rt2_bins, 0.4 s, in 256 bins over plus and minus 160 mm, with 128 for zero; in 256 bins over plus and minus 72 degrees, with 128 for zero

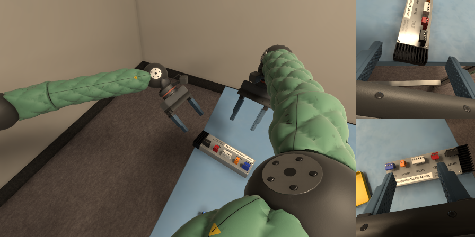R 804 -613 160, -59 24 -77, 38 93 0, 60. L 822 -448 96, -31 -76 -57, -93 37 0, 92. Camera 344 -508 637, 65 16 -74, 26 -97 2

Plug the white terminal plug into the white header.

0 128 128 128 128 128 128 116 129 129 129 128 128 128 42
